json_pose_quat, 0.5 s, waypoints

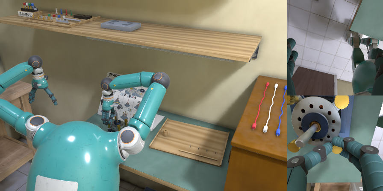R 366 -25 980, -4 1 -100, -98 19 4, 3, tips 0 -12 144, 12 3 144, -12 13 148. L 320 342 1094, 0 0 -100, 0 -100 0, 126, tips 0 75 145, 12 -74 147, -12 -74 147. Camera -834 -500 1815, 86 20 -46, 22 -98 0
{"right": {"position": [0.366, -0.025, 0.980], "rotation": [0.013, 0.637, -0.771, -0.014], "gripper": 0.003, "thumb": [0.000, -0.012, 0.144], "index": [0.012, 0.003, 0.144], "middle": [-0.012, 0.013, 0.148]}, "left": {"position": [0.320, 0.342, 1.094], "rotation": [0.000, 1.000, 0.000, 0.000], "gripper": 0.126, "thumb": [0.000, 0.075, 0.145], "index": [0.012, -0.074, 0.147], "middle": [-0.012, -0.074, 0.147]}}

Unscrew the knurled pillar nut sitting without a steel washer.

{"right": {"position": [0.364, -0.029, 0.980], "rotation": [0.016, 0.649, -0.760, -0.013], "gripper": 0.000, "thumb": [0.000, -0.003, 0.141], "index": [0.012, 0.011, 0.147], "middle": [-0.012, -0.005, 0.140]}, "left": {"position": [0.320, 0.342, 1.095], "rotation": [0.000, 1.000, 0.001, 0.000]}}
